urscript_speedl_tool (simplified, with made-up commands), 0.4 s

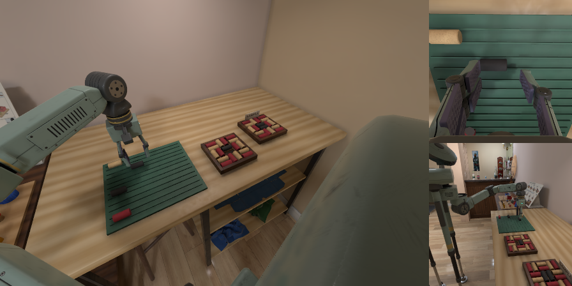R -272 409 412, 0 100 0, 87 0 49, 54. Base. Camera 473, 0 65 76, 100 0 0

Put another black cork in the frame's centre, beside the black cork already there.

speedl(in_tool([0.006, -0.025, 0.008, 0.00, 0.00, 0.00]), a=5)
rq_move(139)
set_base([0.000, 0.000, 0.000])
